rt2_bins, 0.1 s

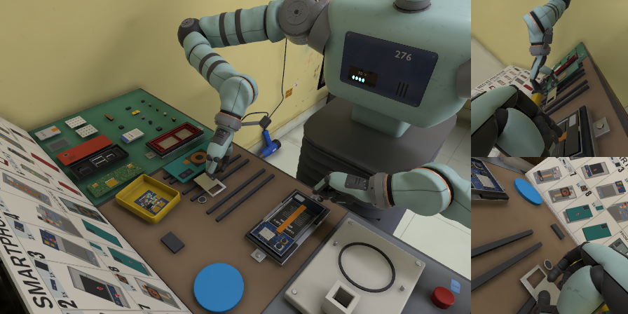R 439 -198 29, 8 2 -100, 97 21 9, 7, tips 14 26 90, 15 54 92, 5 36 62. L 357 32 53, 8 -40 -91, -31 86 -41, 0, tips 18 -37 67, 14 -40 104, 5 -37 62. Base. Camera 804 197 537, -56 -52 -64, -69 73 1

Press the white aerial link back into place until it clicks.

0 128 128 128 128 128 128 235 128 128 128 128 128 128 128 128 128 129 129 125 125 127 129 255 128 128 128 128 128 128 128 128 128 128 128 128
